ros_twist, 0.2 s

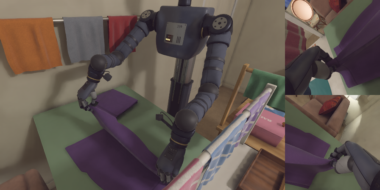R 646 -118 1001, -17 3 -99, 97 -19 -17, 0, tips 11 49 120, 21 56 125, 2 59 126, -12 52 122, -28 53 109. L 641 313 912, -15 11 -98, -98 8 16, 0, tips 15 -46 121, 17 -60 125, 3 -57 125, -12 -52 122, -28 -54 109. Base. Camera 951 429 1441, -67 -52 -53, -63 78 3

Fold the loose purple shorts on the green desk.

right_twist: {linear: {x: 0.000, y: -0.002, z: 0.000}, angular: {x: 0.00, y: 0.02, z: 0.00}}
right_gripper: {position: 0.000}
right_thumb: {thumb_x: 0.000, thumb_y: 0.000, thumb_z: 0.000}
right_index: {index_x: 0.000, index_y: 0.000, index_z: 0.000}
right_middle: {middle_x: 0.000, middle_y: 0.000, middle_z: 0.000}
right_ring: {ring_x: 0.000, ring_y: 0.000, ring_z: 0.000}
right_little: {little_x: 0.000, little_y: 0.000, little_z: 0.000}
left_twist: {linear: {x: 0.001, y: -0.001, z: -0.002}, angular: {x: 0.00, y: 0.00, z: 0.00}}
left_gripper: {position: 0.000}
left_thumb: {thumb_x: 0.000, thumb_y: 0.000, thumb_z: 0.000}
left_index: {index_x: 0.000, index_y: 0.000, index_z: 0.000}
left_middle: {middle_x: 0.000, middle_y: 0.000, middle_z: 0.000}
left_ring: {ring_x: 0.000, ring_y: 0.000, ring_z: 0.000}
left_little: {little_x: 0.000, little_y: 0.000, little_z: 0.000}
cmd_vel: {linear: {x: 0.000, y: 0.000}, angular: {z: 0.00}}
